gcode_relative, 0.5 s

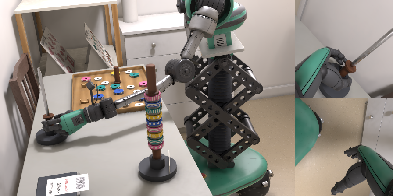R 7 -357 518, -69 16 -70, 60 -42 -69, 96, tips 15 -12 123, 21 106 124, 4 106 125, -13 107 122, -28 104 102. L 674 536 833, 86 -44 -26, -46 -89 1, 46, tips 15 -17 124, 24 -77 125, 7 -78 125, -10 -41 64, -22 -40 58. Base. Camera 242 1763 1460, 5 -91 -41, -100 -2 -7

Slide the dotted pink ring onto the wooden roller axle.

T2 G91 G1 X-44.5 Y19.7 Z23.8 A0.0 B0.0 C0.0 S45.9
T2 M100 (ring) 0.0 1.1 0.8
T2 M100 (little) 0.6 1.0 1.5
